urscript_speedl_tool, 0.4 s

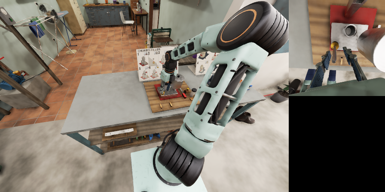R 165 544 537, 2 100 3, 86 -3 51, 49. Base. Camera 656, 0 75 66, 100 0 0

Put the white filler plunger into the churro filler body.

speedl(in_tool([-0.090, 0.028, -0.022, -0.27, -0.12, -1.52]), a=5)
rq_move(164)
set_base([0.000, 0.000, 0.000])
